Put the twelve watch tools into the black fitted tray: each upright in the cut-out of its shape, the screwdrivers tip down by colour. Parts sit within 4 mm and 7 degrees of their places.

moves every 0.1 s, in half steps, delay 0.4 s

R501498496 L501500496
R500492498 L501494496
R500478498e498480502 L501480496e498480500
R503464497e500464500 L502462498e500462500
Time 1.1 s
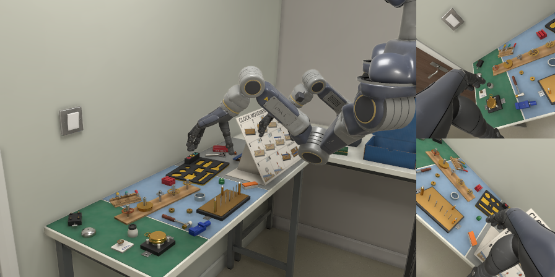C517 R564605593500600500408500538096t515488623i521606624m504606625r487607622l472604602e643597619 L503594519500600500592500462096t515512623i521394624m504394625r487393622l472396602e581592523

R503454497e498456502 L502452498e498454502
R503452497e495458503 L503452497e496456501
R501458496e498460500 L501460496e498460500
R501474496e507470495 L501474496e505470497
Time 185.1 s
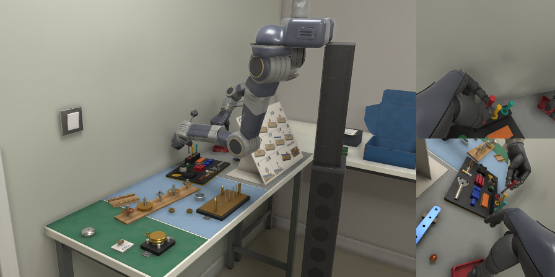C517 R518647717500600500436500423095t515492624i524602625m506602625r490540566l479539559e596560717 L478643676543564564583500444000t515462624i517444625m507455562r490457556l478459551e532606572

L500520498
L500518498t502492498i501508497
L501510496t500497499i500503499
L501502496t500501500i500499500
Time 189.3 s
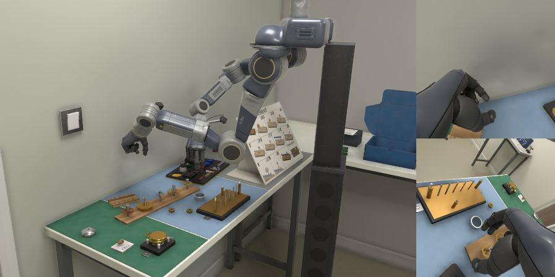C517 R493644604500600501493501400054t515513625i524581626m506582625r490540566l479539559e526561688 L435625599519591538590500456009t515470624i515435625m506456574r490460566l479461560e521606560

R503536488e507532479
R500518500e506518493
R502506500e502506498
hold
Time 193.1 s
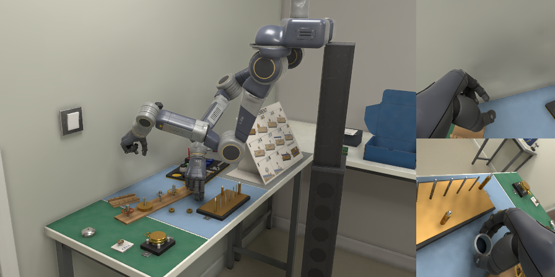C517 R494664587500600500493500400036t515520624i524571625m506572625r490540561l479539555e524574673 L436625599519591538590500456009t515470624i515435625m506456574r490460566l479461560e521606561

R497434512500510500500r500501498l500501499
R491420521500518500500
R487428534500526500500
R484444544500534500500r499501499l500501499e492428535
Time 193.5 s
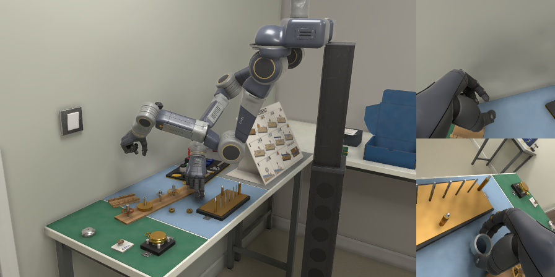C517 R494661587500600500493500400036t515520624i524570625m506572625r490541558l479540553e524573673 L436625599519591538590500456009t515470624i515435625m506456574r490460566l479461560e521606561

R480460547500538500500e496432530
R477472550500538498500e502444527
R475480560500538498500
R471486569500538500500
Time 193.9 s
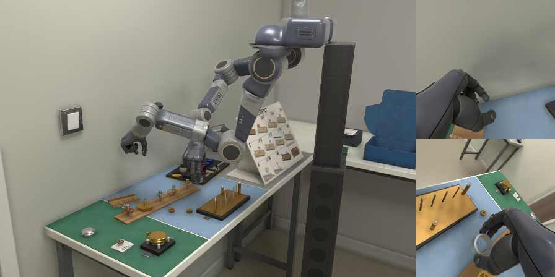C517 R491646593500600500477500403036t515520624i524570625m506572625r490541557l479541552e520559681 L436625599519590538590500456009t515470624i515435625m506456574r490460566l479461560e521606560

R465498578500538500500
R461508584500536500500
R461516584500536500500
R465522578500538500500e534526530
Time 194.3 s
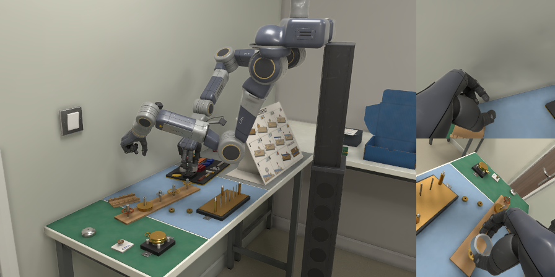C517 R485640606500600501451501413036t515520624i524570625m506572625r490542556l478541551e521547688 L435625599519590538590500456009t515470624i515435625m506456574r490460566l479461560e521606561

R466528574500538500500
R469532569500536500500
R474544562500532500500
R479552551502526502500
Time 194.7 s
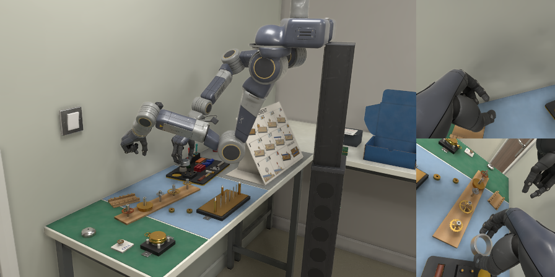C517 R476642624500600500428500431036t515520624i524570625m506572625r490542556l478541551e529549697 L436625599519591538590500456009t515470624i515435625m506456574r490460566l479461560e521606561

R487546530502516502500
R496534511
R500518500500502500500
R502504498
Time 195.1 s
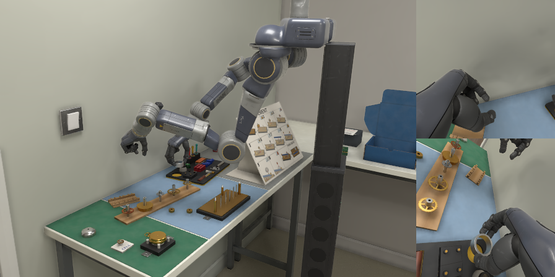C517 R469651639501600500413500451036t515520624i524570625m506572625r490542556l478541551e537558701 L436625599519591538590500456009t515470624i515435625m506456574r490460566l479461560e521606560

hold
hold
R502508498
R501518496
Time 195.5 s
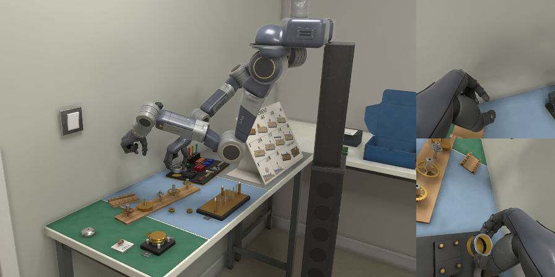C517 R468658642500600500410500456036t515520624i524570625m506572625r490542556l478541551e539565700 L436625599519591538590500456009t515470624i515435625m506456574r490460566l479461560e521606560

R501520496
R502516498t502511499i499494499m500495499r500501500
R502510498t500504500i500498500m500498500
Rt500499500i500501500m500501500r500499500
Rt500498500i500502500m500502500r500499500
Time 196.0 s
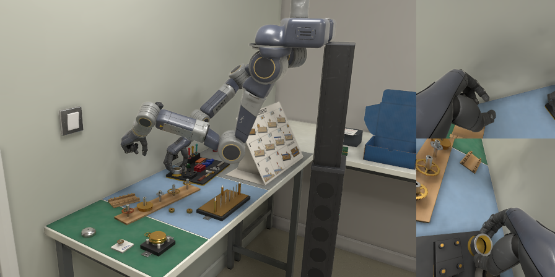C517 R468660641500600500410500456036t515520624i524570625m506572625r490542556l478541551e539567699 L436625599519591538590500456009t515470624i515435625m506456574r490460566l479461560e521606560

Rt500497500i500503500m500503500
Rt500496500i500504500m500504500
Rt500495500i500507500m500506500r500500503l500500503
Ri500506500r500499503l500499503
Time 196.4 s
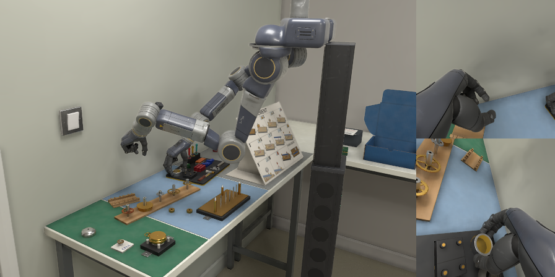C517 R467662641500600500410500456038t515519624i524572626m506572625r490542556l478541551e539568698 L436625599519591538590500456009t515470624i515435625m506456574r490460566l479461560e521606560

Rm500503500r500499507l501498506
Rl500499503
Rr500500504l500500503
Rr500500502l500500502
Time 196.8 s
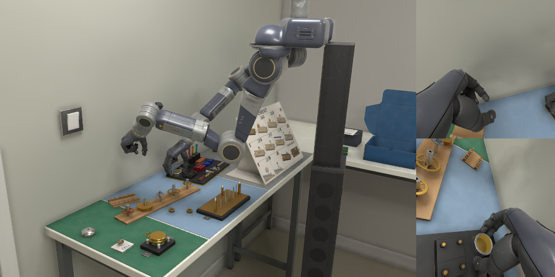C517 R467662641500600500410500456049t515514624i524578626m506579625r490541558l478541552e539568698 L436625599519591538590500456009t515470624i515435625m506456574r490460566l479461560e521606561

Rr500500502
hold
Rr500500501l501500501
Rt500504500i499495500m500496500l501499501
